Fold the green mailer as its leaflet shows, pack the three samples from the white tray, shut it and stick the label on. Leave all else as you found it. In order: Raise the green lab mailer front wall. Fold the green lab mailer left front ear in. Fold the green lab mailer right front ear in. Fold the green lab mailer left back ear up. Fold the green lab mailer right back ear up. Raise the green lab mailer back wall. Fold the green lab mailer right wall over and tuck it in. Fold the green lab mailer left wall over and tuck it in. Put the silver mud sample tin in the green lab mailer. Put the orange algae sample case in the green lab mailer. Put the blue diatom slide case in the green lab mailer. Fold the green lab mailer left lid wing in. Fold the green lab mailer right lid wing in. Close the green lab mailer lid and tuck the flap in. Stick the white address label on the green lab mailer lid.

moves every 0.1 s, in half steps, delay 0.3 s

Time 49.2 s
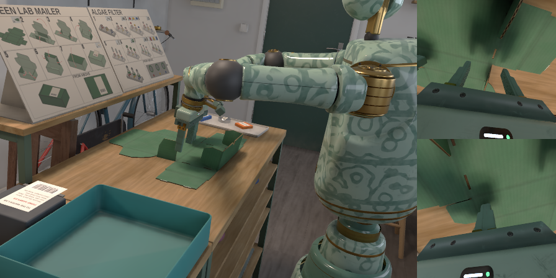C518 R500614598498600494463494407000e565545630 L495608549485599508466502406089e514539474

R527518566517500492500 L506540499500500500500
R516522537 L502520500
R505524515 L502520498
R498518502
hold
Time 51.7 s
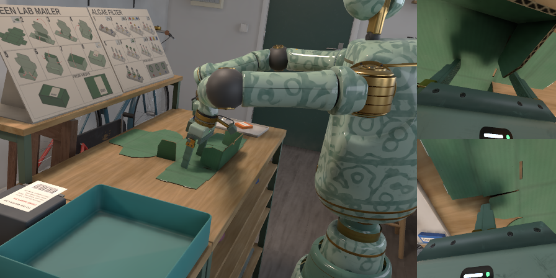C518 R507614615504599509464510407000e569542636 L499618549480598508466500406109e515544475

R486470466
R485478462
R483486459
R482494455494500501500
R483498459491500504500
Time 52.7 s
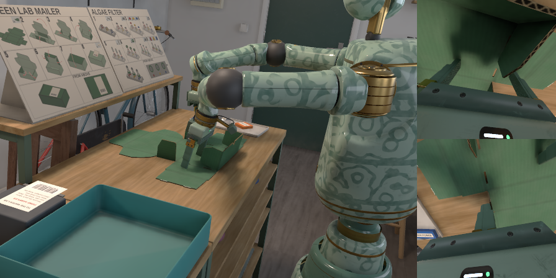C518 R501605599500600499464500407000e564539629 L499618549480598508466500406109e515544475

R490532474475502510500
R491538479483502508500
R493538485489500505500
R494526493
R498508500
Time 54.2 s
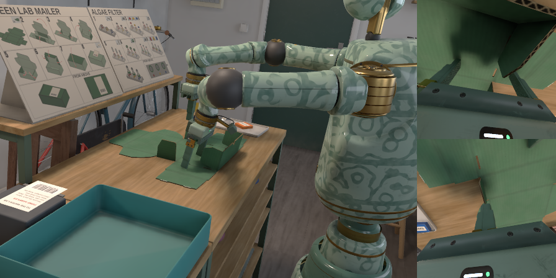C518 R492600603494600500464497407000e563537628 L499618549480598508466500406109e515544475

R496556501
R498526500
R498508500
hold
hold
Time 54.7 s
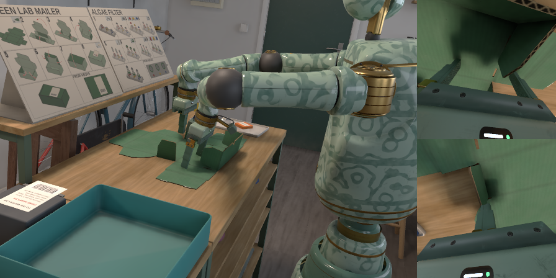C518 R487614606495600503464501407000e560547618 L499618549480598508466500406109e515544475

hold
hold
R498502500
R496504501
hold
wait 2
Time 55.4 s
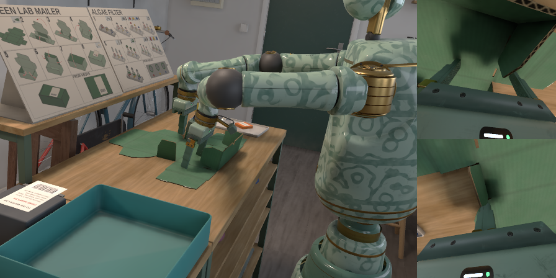C518 R487615606494600503464501407000e560547618 L499618549480598508466500406109e515544475

R502502500 L502526498
R505504497 L502530498
R511498495500500502500
R515490495503500503500
R517480494504500507500
R517478492504500509500e517470539
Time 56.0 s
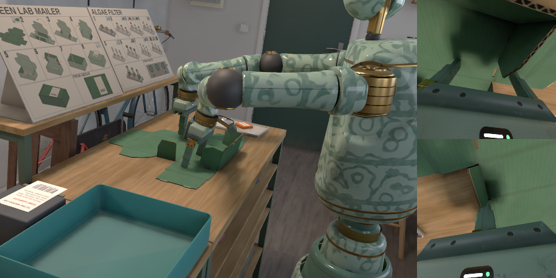C518 R488615606494600504464501407000e560547619 L499618549480598508466500406109e515544475

R518476490502500510500
R520476489502498508500
R524474488502498508500
R528476486504500509500
R531480485504500509500
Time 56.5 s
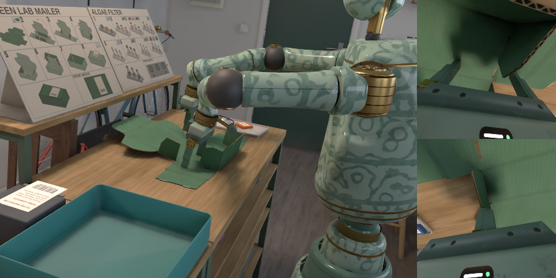C518 R492610605486599507463502407000e564541628 L499618549480598508465500406109e515544475

R535486484502498510500
R537492484502498510500
R537498484504500507500
R537506484504500507500
R538510485504498507500
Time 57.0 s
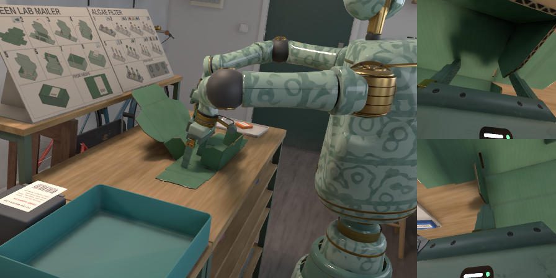C518 R499602602473596512464501407000e570534638 L499618549480598508465500406109e515544475

R532516489501498506500
R526520490501500504500
R519520494502500502500
R510520498502500500500
hold
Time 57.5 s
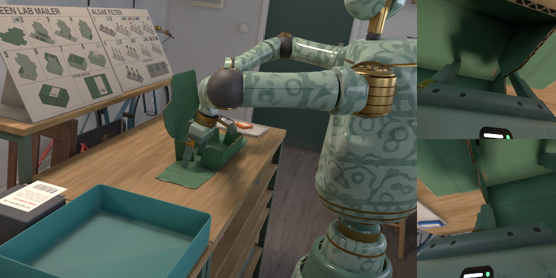C518 R507601599464592515464501407000e573532642 L499618549480598508465500406109e515544475

R497518503
hold
hold
R495512503500500498500 L498520492
R491506504500500500500 L495512487499496496488
R491504504 L493510477
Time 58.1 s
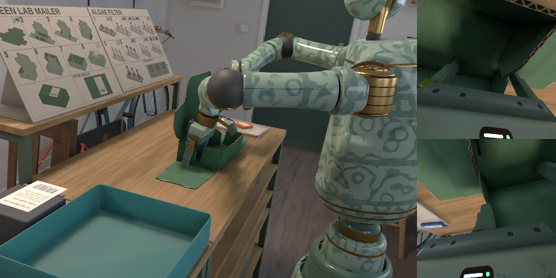C518 R510601597462591516464501407000e574532642 L499618549480598508465500406109e515544475

L492510473500498498465
L490510474
L491510477
L492510483500498500460
L495510489500500500460
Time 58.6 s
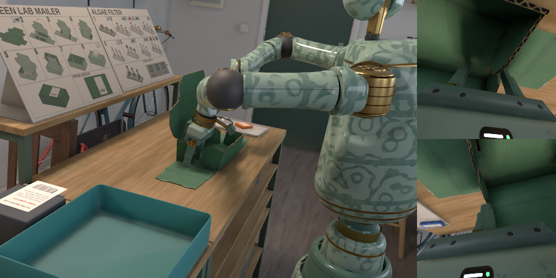C518 R509601598462591516464501407000e574531643 L498618545481598508466500406063e515544471

L498510498500500498487
hold
L500510500500500500477
hold
hold
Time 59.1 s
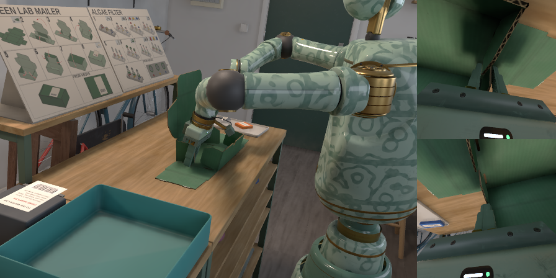C518 R509601598462591516464501407000e574531642 L497618543481598507466500406022e515544469

hold
R500508502
R504494501 L498516498
R509476504 L498522498
R524466523499500494500 L498524498500498498500
R541472546497500486500
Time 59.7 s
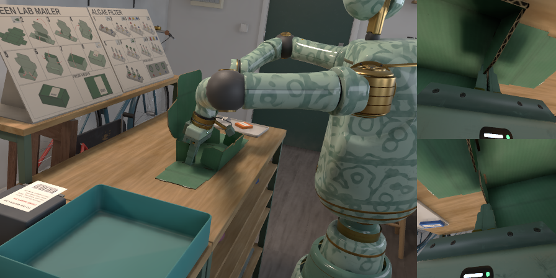C518 R510600598462591516464501407000e574531643 L497618543480598508465500406003e515544469

R550494559495502477500
R555512562493502471500
R557520561493504467500
R559522561492504465500
R557526561492502463500
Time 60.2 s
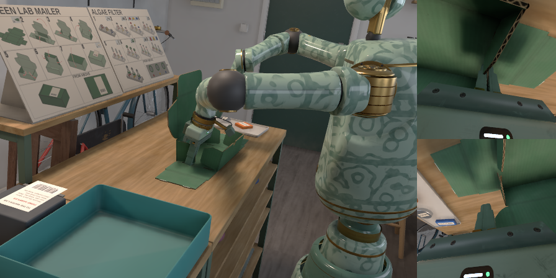C518 R519595607472595513463502407000e581527649 L497618543480598508465500406003e515544469

R553532562493502467500
R542546560497502478500
R528556553504502489500
R514558536505500495500
R504552518
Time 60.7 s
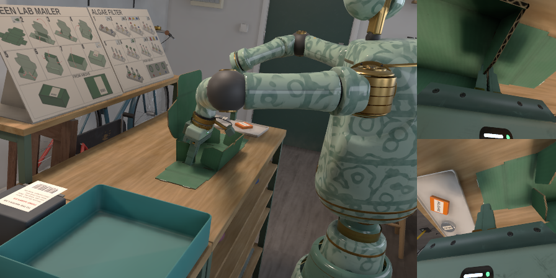C518 R535603624502600506462507408000e593530658 L497618543480598508465500406003e515544469

R499538506
R498520502
R498508500
hold
hold
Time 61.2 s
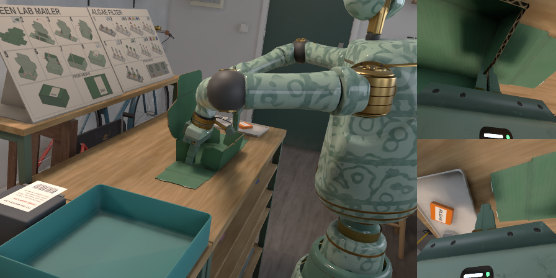C518 R538614630505600509463510408000e594536659 L497618543480598508465500406003e515544469

R500510498
R501520496
R503526493
R503522495
R501514496
hold
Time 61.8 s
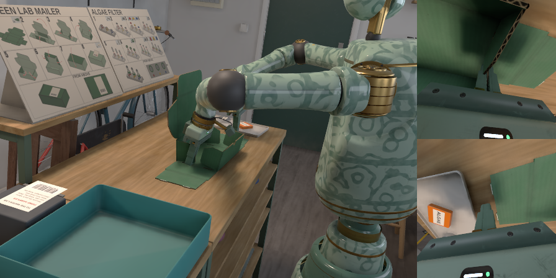C518 R538617629505600509462510408000e593538658 L497618543480598508465500406003e515544469

hold
R498506490 L498522498
R496504482 L498520498
R495502479498498498500
R494502481e486494491
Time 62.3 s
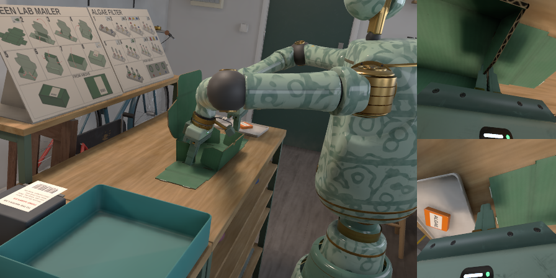C518 R539618628504599510462510408000e593538658 L497618543480598508465500406003e515544469

hold
hold
R494492493
R494482493
R493472489
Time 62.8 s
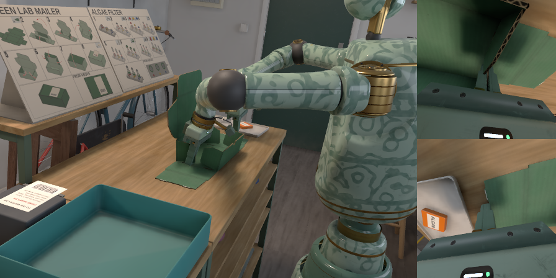C518 R538618626504599509463510408000e591537657 L497618543480598507465500406002e515544469

R493468485498500500500
R489466480
R489466478
R488470474
R488476474
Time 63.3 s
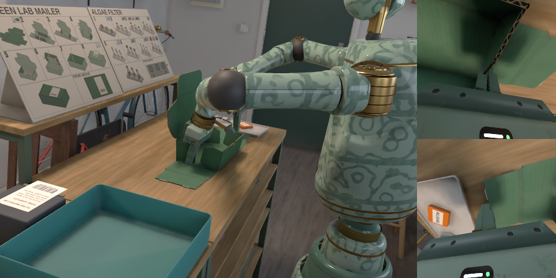C518 R538613625505599510463511408000e591534657 L497618543480598507465500406002e515544469

R489486478
R493496487
R504504518494500501500
R514514544491500504500
R514534544489500505500
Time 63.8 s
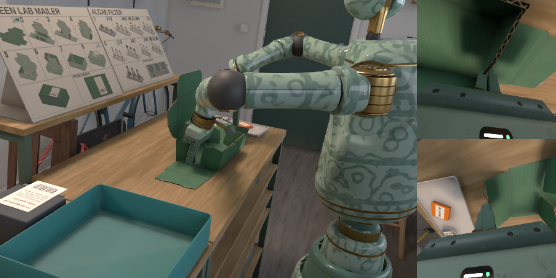C518 R536606621505599510463511408000e589530655 L497618543480598507465500406002e515544469

R508550525489500505500
R502554508491500504500
R497542497
R493524485500500500500
R488504476
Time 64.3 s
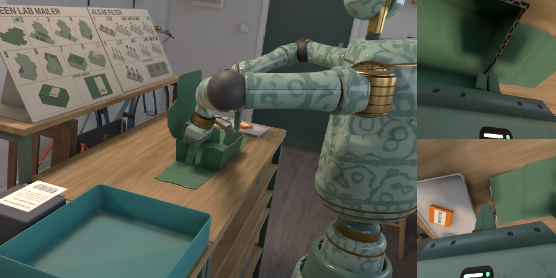C518 R539615628501600501463501407000e597537661 L497618543480598508465500406002e515544469

R486478472
R485456471
R484444463
R483440459
R479438453
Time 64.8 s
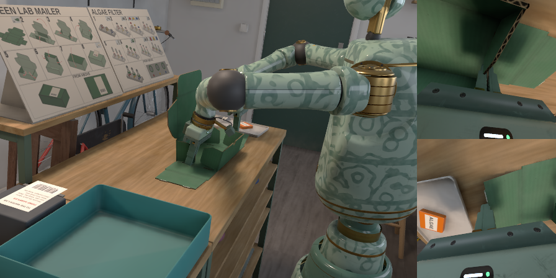C518 R537613624502600502463502407000e594536659 L497618543480598507465500406002e515544469

R478438448
R475444442501500504500
R474450438502500508510
R475462444504500509509
R479472449505500511526
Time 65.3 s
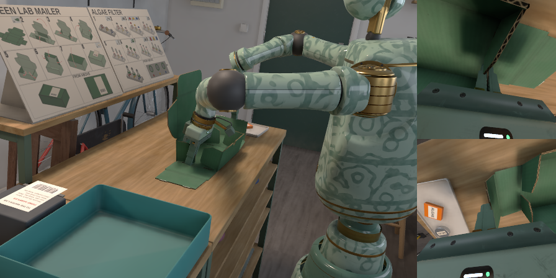C518 R532597611500600501463501407000e587527654 L497618543480598508465500406002e515544469

R482484455505500513500
R482492455503500514522
R482502457501500514500
R483510459495500515516
R484524463490500519500
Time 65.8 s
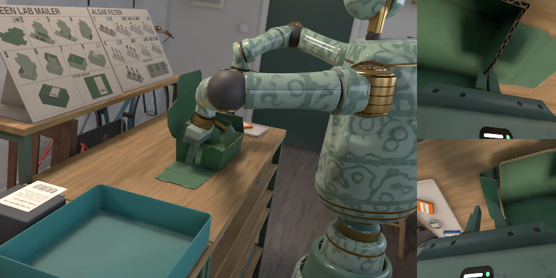C518 R527590598489599506463501407044e580521647 L497618543480598507465500406002e515544469

R485534469487500523504
R487542478488502527500
R489544486492504526500
R488538490497504525500
R486528493503502522488
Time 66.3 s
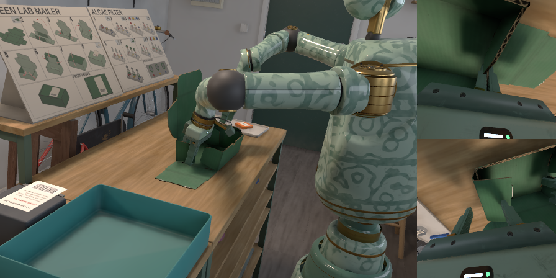C518 R523596589470595499463487408064e579528647 L497618543480598508465500406002e515544469

R489516496505502513500
R492510500504502507500
hold
hold
hold
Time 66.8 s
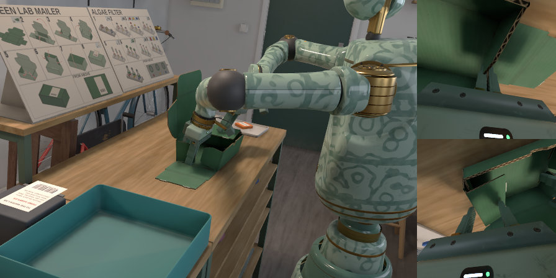C518 R521602587454589501463482409052e579534647 L497618543480598508465500406002e515544469

hold
hold
R493512504509500502497
R489522505517500504500
R487526507521500503500e471498472
R489524507521500503496
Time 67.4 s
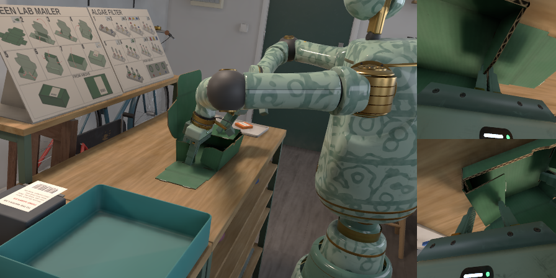C518 R521603587453588502463483409049e578534647 L497618543480598507465500406002e515544469

R488530511528500504500
R489532515532500505493
R493522514523500503500
R497512515511500502492
R500508516
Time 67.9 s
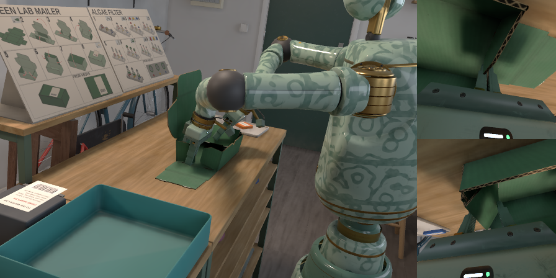C518 R518610589449583522464503407039e570535638 L497618543480598507465500406002e515544469

R502508520502502500490
R502506520502502500489
R503506522502502500490
R502508520504502499490
R502510518506502499490
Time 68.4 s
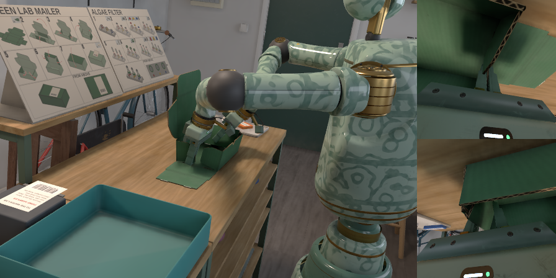C518 R518611591447582524464505407027e570536638 L497618543481598508466501406003e515544470

R503516516509502496490
R503520516513504493490 L497520495
R503526516517504492500
R503530514519502492497
R503532514518502490500
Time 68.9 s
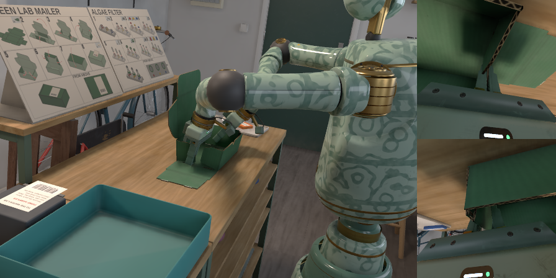C518 R518612592447581525465505407020e571537639 L497618543481598508466501406002e515544470

R501528514518504490497 L497520495498500498523
R503528516518504490500
R503532516518504490496
R503532514516504490500
R501532514513504493500
